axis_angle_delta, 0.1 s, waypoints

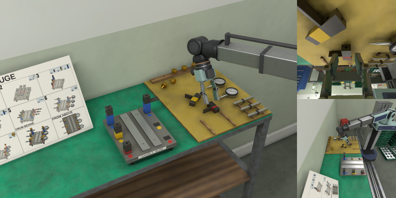R 368 -581 50, -1 50 -87, -100 -2 0, 41. Base. Camera 1103 341 926, -35 -72 -60, -89 45 -3

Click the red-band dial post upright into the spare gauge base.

position: 0.0 0.0 -2.1
base: 0.0 0.0 0.0
